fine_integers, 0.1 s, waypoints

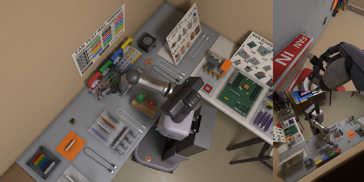R 597 -150 855, 81 -26 -52, 33 94 5, 1, tips 16 33 88, 14 54 92, 5 39 51, -9 37 46. Base. Camera 221 376 2443, 7 -36 -93, -95 -30 5
59671,-14957,85492,3858,20861,-1528,75,1617,3308,8802,1445,5417,9237,511,3870,5103,-887,3700,4551,0,0,0

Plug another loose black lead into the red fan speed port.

59660,-14959,85795,3889,20858,-1537,0,1692,4624,7997,1921,3207,8070,512,3776,5152,-894,3783,4526,6,27,-5
